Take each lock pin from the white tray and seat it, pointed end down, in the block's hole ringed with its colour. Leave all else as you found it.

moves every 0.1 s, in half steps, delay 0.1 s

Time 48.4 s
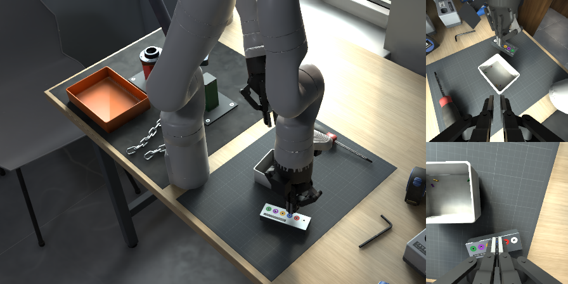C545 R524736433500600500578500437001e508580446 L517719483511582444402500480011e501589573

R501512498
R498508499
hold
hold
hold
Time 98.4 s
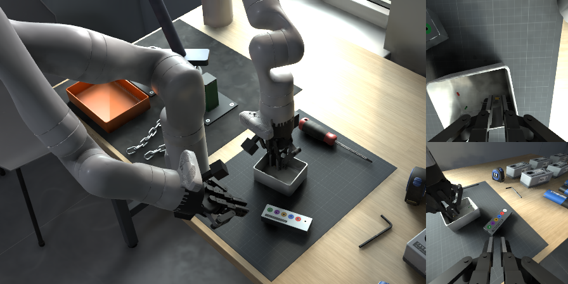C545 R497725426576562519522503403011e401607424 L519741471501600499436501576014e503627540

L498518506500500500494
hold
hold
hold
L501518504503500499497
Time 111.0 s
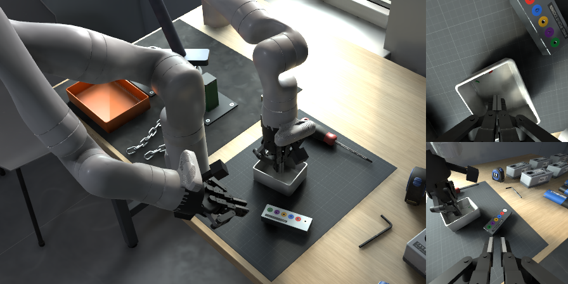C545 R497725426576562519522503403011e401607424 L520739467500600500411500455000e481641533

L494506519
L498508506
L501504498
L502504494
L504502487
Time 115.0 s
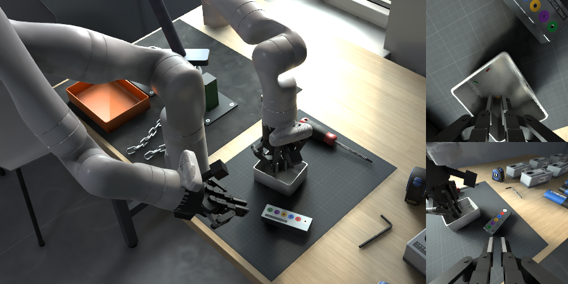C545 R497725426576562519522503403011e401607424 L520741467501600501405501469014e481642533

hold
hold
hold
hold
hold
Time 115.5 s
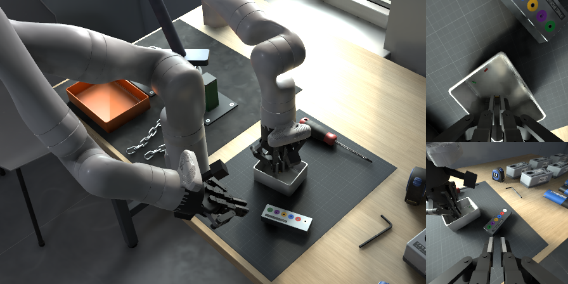C545 R497725426576562519522503403011e401607424 L520741467501600501405501470008e481642533

L505504504502498501500
L504486501
L505450497e503486505
L502422488498504499500
L502442482496520499500
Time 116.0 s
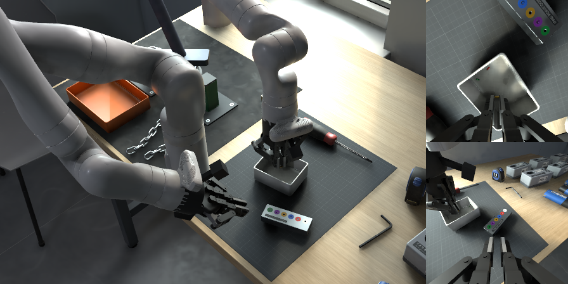C545 R497725426576562519522503403011e401607424 L520731466501600501405501470008e482639534

L504488480496538499500
L508506477494554498500e523494501
L510500470493564496500e537480508
L508498465491566495500e543478510
L506500464491566495500e544484508
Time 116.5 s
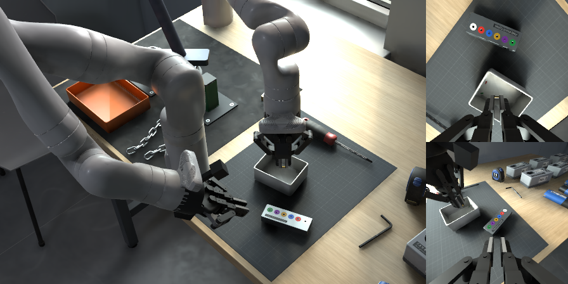C545 R497725426576562519522503403011e401607424 L522730459503600494402504521008e490636535

L509498467492564493500e546486509
L507498466490564492500e546490509
L507500466491566490500e544494508
L509500467493566489500e544502506
L508500465493564489500e543508504
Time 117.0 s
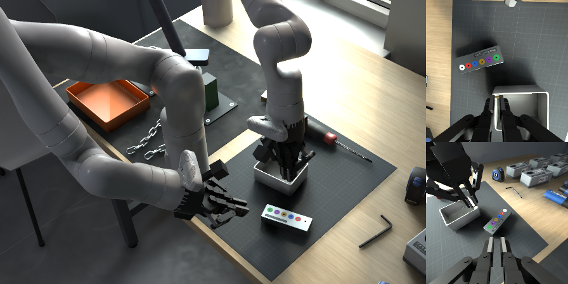C545 R497725426576562519522503403011e401607424 L524730449504599484434515574008e502635537

L509502467492562487500e542510506
L508504469492562485500e540512505
L507502466492560485500e537516502
L506504468494558485500e534522501
L508508469495556484500e532526500
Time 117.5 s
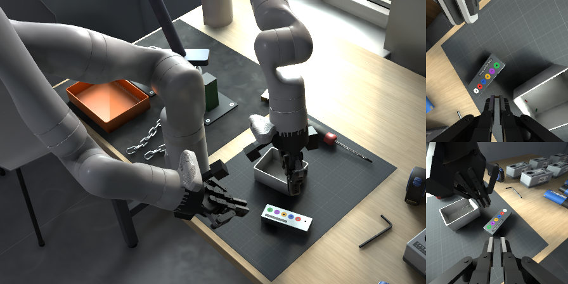C545 R497725426576562519522503403011e401607424 L526730440506597475489525596008e513639537

L506506470495556484500e530526499
L506502470495554484500e525526500
L508504471494554481500e523526499
L508508471496552482500e522530499
L506506470496550482500e518530498
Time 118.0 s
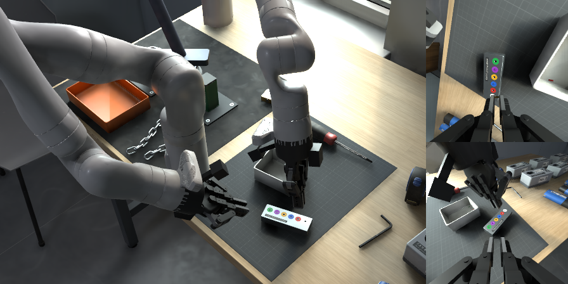C545 R497725426576562519522503403011e401607424 L528732432507594467543526586008e519648537

L507504473496548482500e515528499
L507504473496546482500e513528498
L506506475496542482500
L503504478495538484500
L501510485497524489500
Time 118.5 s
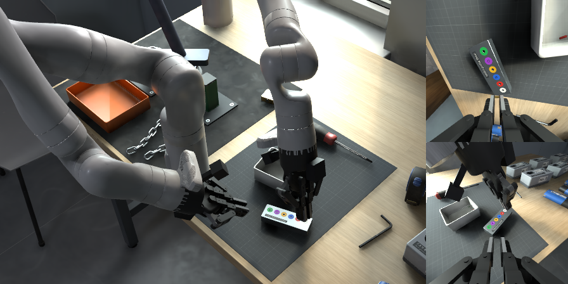C545 R497725426576562519522503403011e401607424 L530733426508592461576519562008e521654536

L502518494
L500520500
L500514500500500500500
L502506501
L500504500
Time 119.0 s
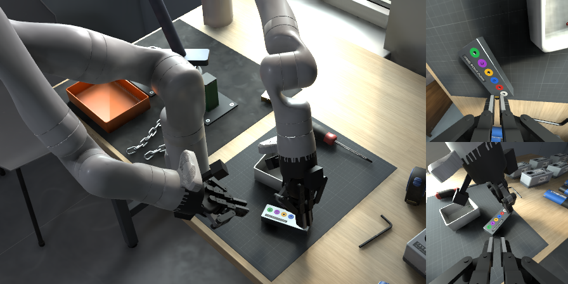C545 R497725426576562519522503403011e401607424 L530736425508591460581517556008e521657535

hold
hold
hold
hold
hold
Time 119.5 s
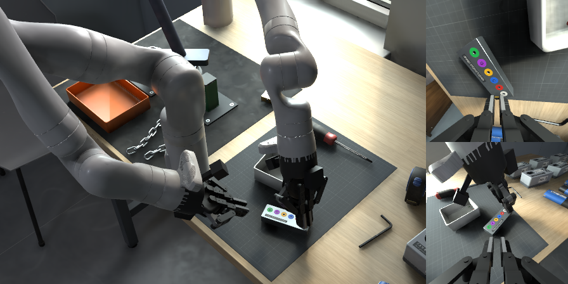C545 R497725426576562519522503403011e401607424 L530736425509591460581517556008e521657535

L500502500500500500503
hold
hold
hold
hold
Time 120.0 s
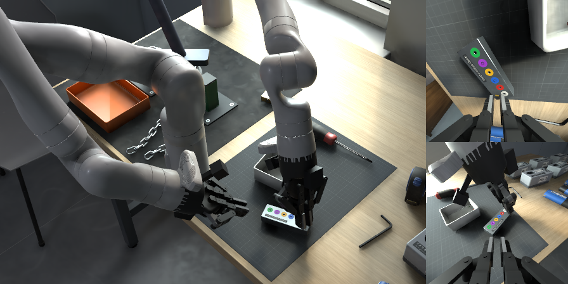C545 R497725426576562519522503403011e401607424 L530736425508591460581517556011e521656535

hold
hold
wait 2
R500500500500500500504 L499494502
L499486504500498500500
L497482516500488506500
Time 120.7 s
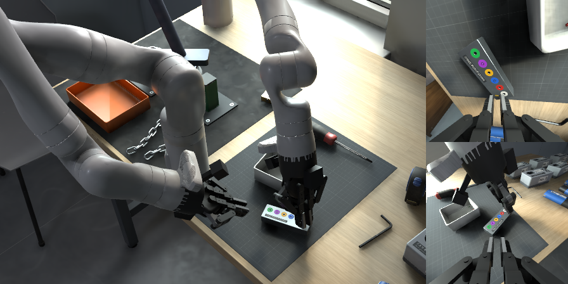C545 R497725426576562519522503403015e401607424 L530736425509591460581517556011e521655536

L492482529498476512500e518440521
L490486541499468515500e513424525
L488488549501466515500e504424527
L491488552501464515500e497426527
L489486551501462517500e491430527
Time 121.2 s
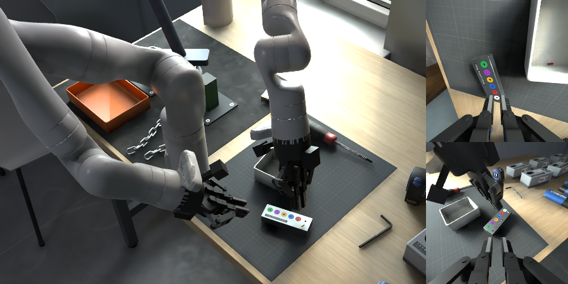C545 R497725426576562519522503403015e401607424 L527732436508592462558527577011e524636542

R509502499501496498500 L485486556502458520500e480428527
R524508498503490492500 L485482564502452520500e467422529
R535512497506486489500 L482480568502450520500e456420530
R548516495508482484500 L481482570501448522500e447424531
R562522491510476478500 L485482571501446522500e449432532
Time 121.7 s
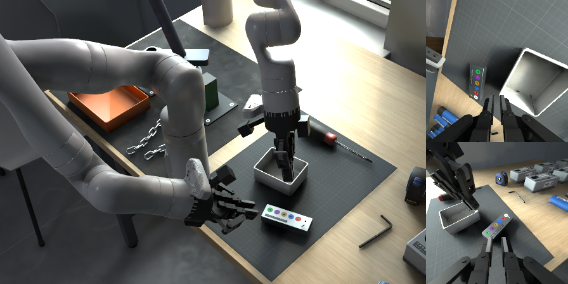C545 R505728425579555529532504405015e401617411 L523727454507594466512533594011e514615551

R570524492510474476500 L485480571502446520500e459440535
R570526494511476474500 L480480571502446520500e467446535
R570526494510478472500 L482484572502446520500
R563524494509482473500 L485486564502452518500
R550518496508486477500 L487486551502462513500
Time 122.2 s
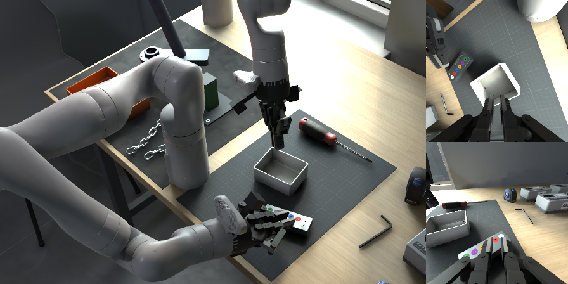C545 R523734423580531551554502416015e409649385 L519722473506595470459530586011e505600561

R530510498505492485500 L491492533504476508500
R513504498 L494498513503490503500
hold
R500500500 L501500498500500500500
L500500500
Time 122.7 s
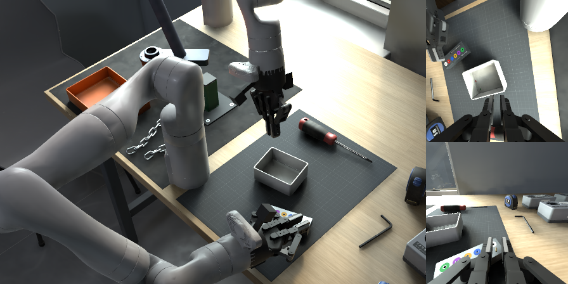C545 R527736423580524555557500418015e412657381 L517721477506596471448527581011e503598563

hold
hold
hold
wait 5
R500504500500496500496
R498506499500494500500
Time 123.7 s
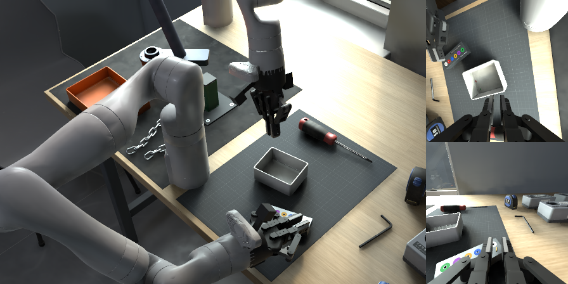C545 R527736423580524555557500418015e412657381 L517721477506596471448527581011e503598563

R498508499500496500500
R500510500
R500506500
R500504500
hold
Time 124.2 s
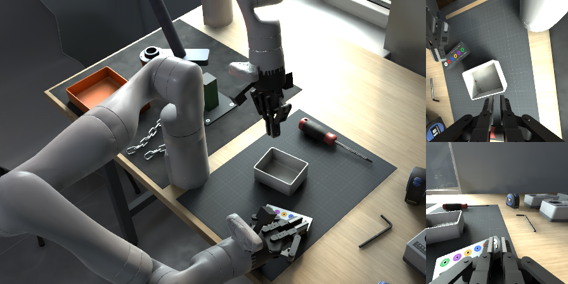C545 R527737423578524557559500419011e413658380 L517721477506596471448527581011e503598563

hold
hold
hold
hold
hold
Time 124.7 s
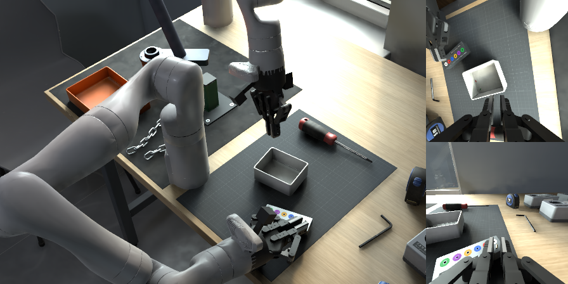C545 R527737423578524557559500419011e413659380 L517721477506596471448527581011e503598563

hold
R500504500500500500494
R500504500500500500494
R500504500499500502495
hold
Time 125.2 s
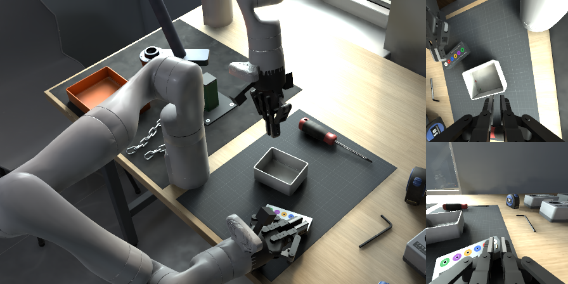C545 R527737423579523557559500419007e413659380 L517721477506596471448527581011e503598563

R500504500497500501494
hold
hold
hold
hold
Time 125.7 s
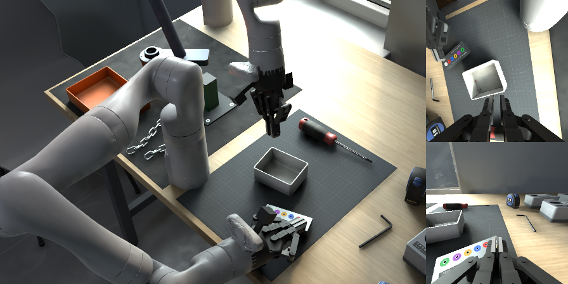C545 R527737423578524558559500419002e413658380 L517721477506596471448527581011e503598563

hold
R500494500
R500486500497500501500
R496486505489498509500
R493494508475498519500
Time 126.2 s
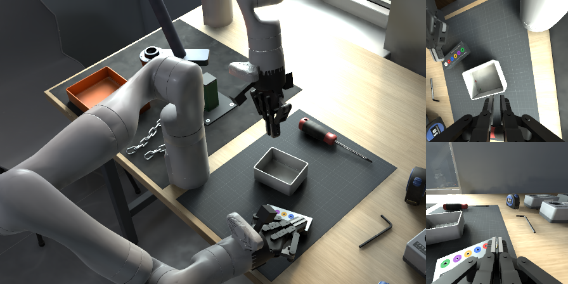C545 R527736423578526557559499420002e414653381 L517721477506596471448527581011e503598563

R492496512463494530500
R490498516454492535500
R490498518451490540500
R487498519449488544500
R488496517454486542500
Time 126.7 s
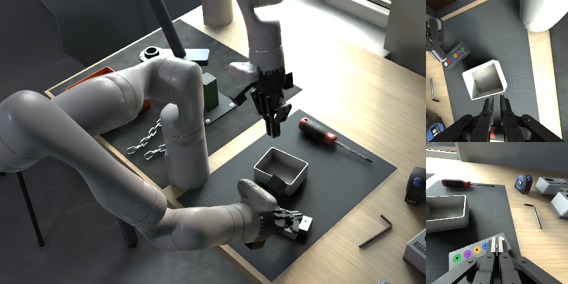C545 R525735427559568544567489427002e436612390 L517721477506596472448527581011e503598563

R491498514463486534500
R494500513470488528500
R496500513472490527500
R497500509477492524500
R496500507483492520500
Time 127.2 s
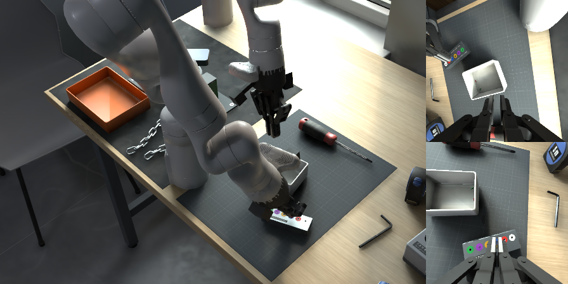C545 R523735431531592523578489439002e471587410 L517721478506596472448527581011e503598563

R497500508485492518500
R497500508485494518500e578472568
R497500508485494518500
R497500508485492518500
R496500507485492518500
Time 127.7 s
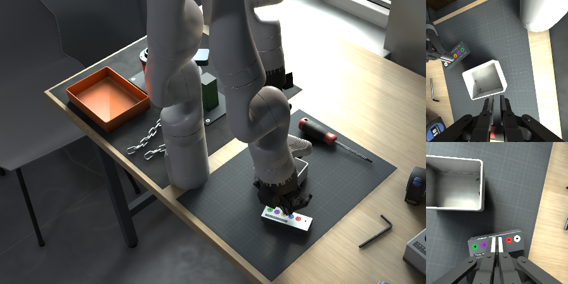C545 R522735433516598512583493444002e488581424 L517721477506596471448527581011e503598563

R496502507485494518500e564492572
R497502508485494518500
R499500504489494515500
R499500502493496508500
hold
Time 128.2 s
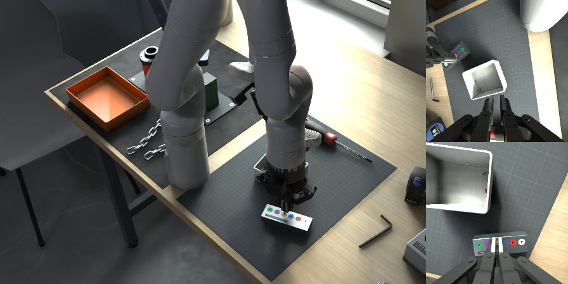C545 R521735434501600501587500450002e504579443 L517721477506596471448527581011e503598563

hold
hold
hold
hold
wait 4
R498506499
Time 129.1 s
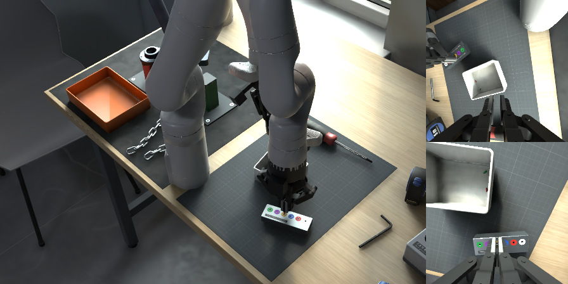C545 R521736435500600500587500451002e505579443 L517721477506596471448527581011e503598563

R498510499
R498512499
R500510500
hold
R500504500
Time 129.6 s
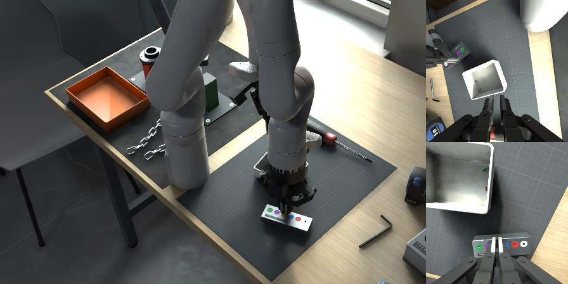C545 R521737434500600500587500451002e507580442 L517721477506596471448527581011e503598563

hold
hold
hold
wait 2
R500500500
hold
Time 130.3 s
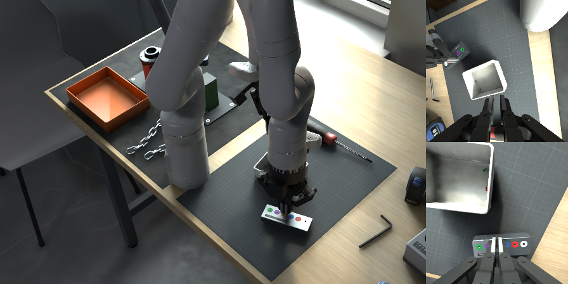C545 R521737434500600500587500451002e506580442 L517721477506596471448527581011e503598563

hold
hold
R500500500500500500510
R500500500500500500505
hold
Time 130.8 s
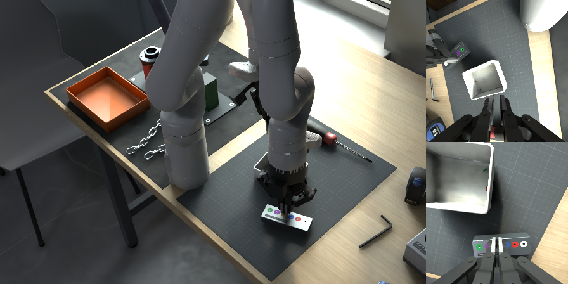C545 R521737434500600500587500451016e506580442 L517721477506596471448527581011e503598563

hold
hold
hold
hold
hold
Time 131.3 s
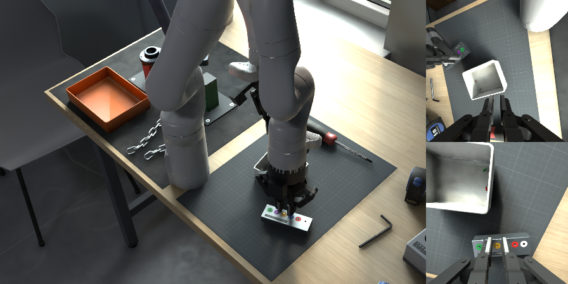C545 R521737434500600500587500451011e506580442 L517721477506596471448527581011e503598563

hold
hold
hold
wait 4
R500494500
R498488499500502500500
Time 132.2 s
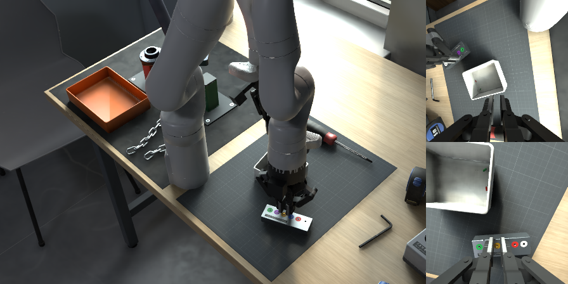C545 R521737435500600500587500451011e506580442 L517721477506596471448527581011e503598563

R493486496506510496500
R484488492511516491500
R482490492515518488500
R481494494515518488500
R483494494516516489500
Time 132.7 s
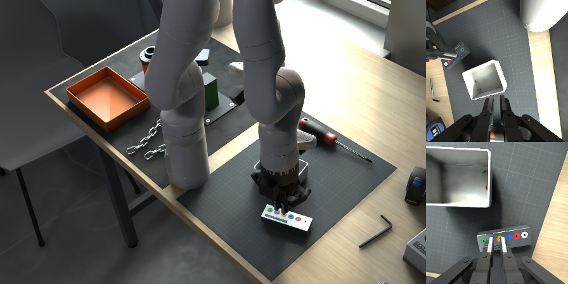C545 R518734433507599507581499441011e491578433 L517721478506596471448527581011e503598563

R483494494516516489500
R485494493517514487500
R485496495517514487500e429512455
R485494493515516488500e432514463
R485494493515516488500e428516463
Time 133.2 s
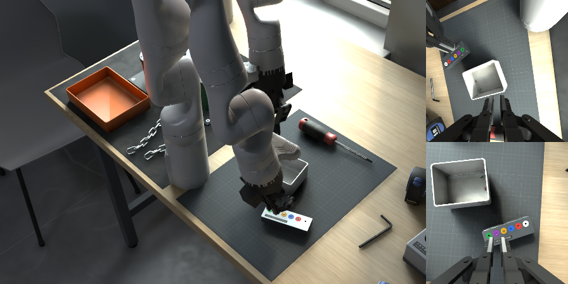C545 R514732432520596520571500430011e472581421 L517721477506596471448528581011e503598563

R484494492516516484500 L503502497502504501500
R481494494516518482500 L507504492504508499500
R481494494515518480500 L510506489507510498500
R481494494514518477500 L507506485509512499500
R481492494514520477500 L508506488509512499500
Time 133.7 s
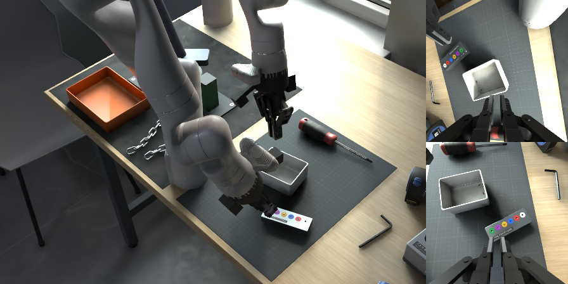C545 R509730430538588528559500419011e446588413 L519722476505597475453525585011e506601560

R481492494516520478500 L510504489507512498500
R481492494513520479500 L513508481509516499500
R479492493511522480500 L517512474513522500500
R479492495508522482500 L522516472517526499500
R479492495508522482500 L523514470517528499500
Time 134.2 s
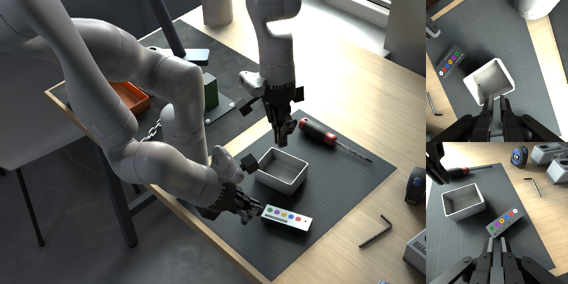C545 R503728428560575527542500409011e417599416 L523724470503599484469516594011e511612552

R479492495508522482500 L520514471516528501500
R479492493508520484500 L520514473515524501500
R483492494508516488500 L518514477513520500500
R485494495508514490500 L513510479512518502500
L506508487508512501500
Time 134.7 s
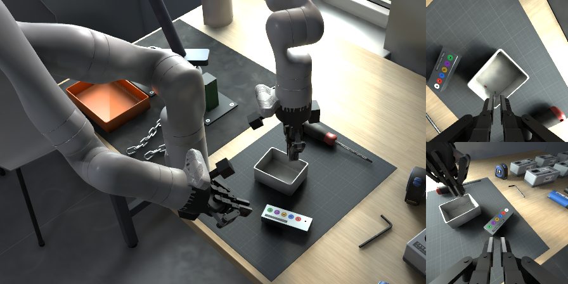C545 R498725426574564520525502403011e400607425 L528727463500600498491502600011e515634540

R496500499503502499500
hold
R500500500
hold
hold
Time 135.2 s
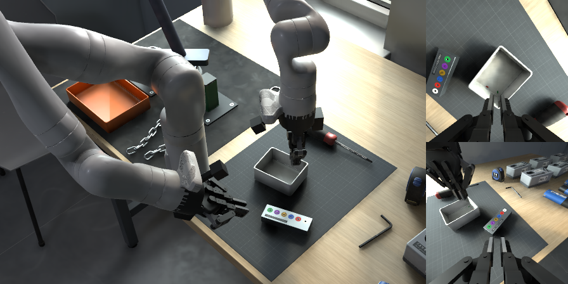C545 R497725426576562519522503403011e399607425 L529728462500600500495500600011e514637539

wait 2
L498508499500498500503
L498520499
L501540503500498500500
L507554504500498500495
L509546503
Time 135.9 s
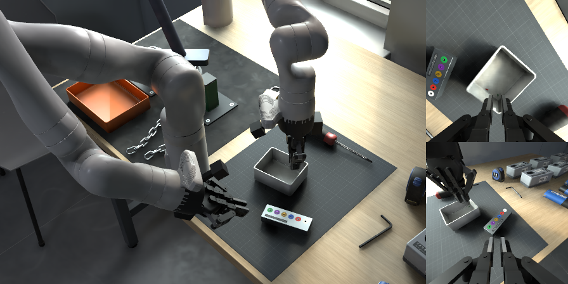C545 R497725426576562519522503403011e399607425 L528735462500600500493500600014e515640538

L504530499
L501516498
L500512500
L500504500
hold
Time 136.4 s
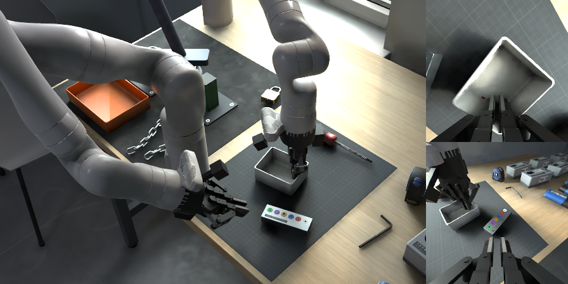C545 R497725426576562519522503403011e399607425 L529741462500600500493500600007e515642537

hold
L500498500500500500497
hold
L500500500
L500500500
L499502502500500500507
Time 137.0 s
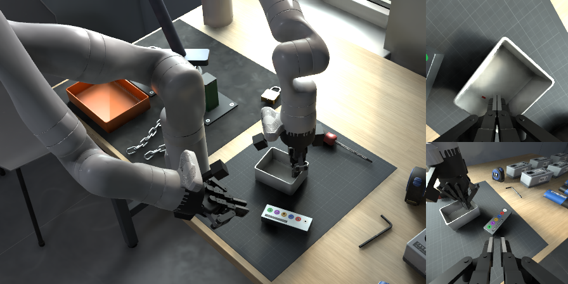C545 R497725426576562519522503403011e399607425 L529740462500600500493500600000e515641537

hold
hold
hold
hold
hold
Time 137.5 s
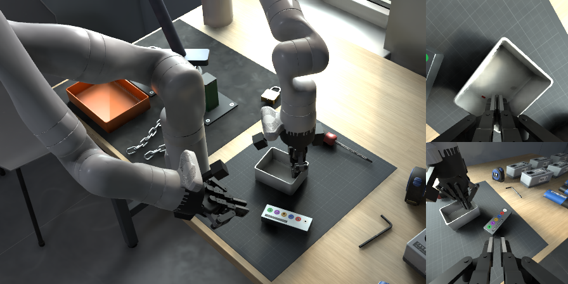C545 R497725426576562519522503403011e399607425 L529740462500600500493500600004e515641538

hold
L499504502502472501500e485498495
L498504506501446503500e470494494
L498504506500440500500e474492496
L497504503500442500500e484494497
L497504501500444500500
